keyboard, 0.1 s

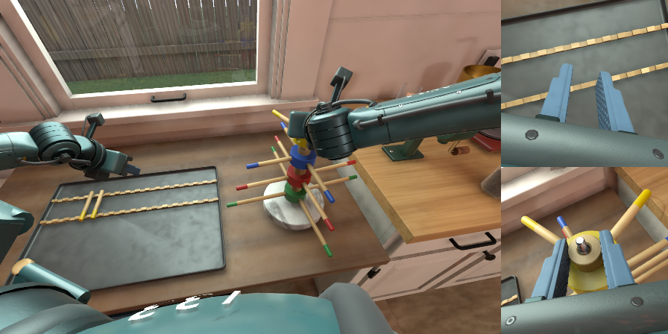R 137 299 444, 9 49 87, 99 0 -11, 30. L -322 442 431, 14 85 51, 96 0 -27, 25. Base. Head 21 45. Camera 619, 0 71 71, 100 0 0

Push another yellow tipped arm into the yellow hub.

R> e5 x10 L> a25 f13 q4
